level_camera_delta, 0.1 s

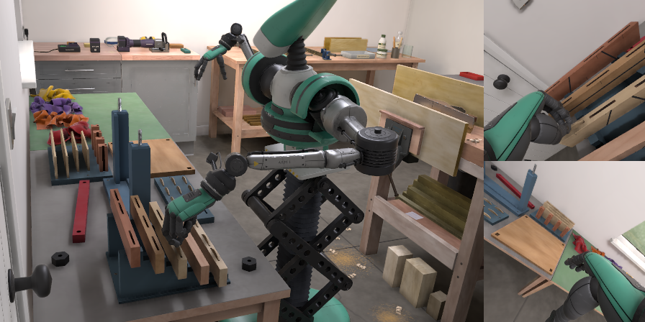R -100 435 2076, 0 100 0, -93 0 -36, 96, tips 15 -12 123, 21 106 124, 4 106 125, -13 107 122, -28 104 102. L -108 589 995, -9 99 -4, 93 10 36, 0, tips 15 -45 123, 23 -53 125, 6 -52 124, -10 -41 63, -21 -39 57. Base. Camera 737, 2 36 93, 100 -6 0

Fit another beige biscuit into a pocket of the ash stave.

R500500500 L500507500t502485493i498508498m500508496r500500497l501500499 B500500500
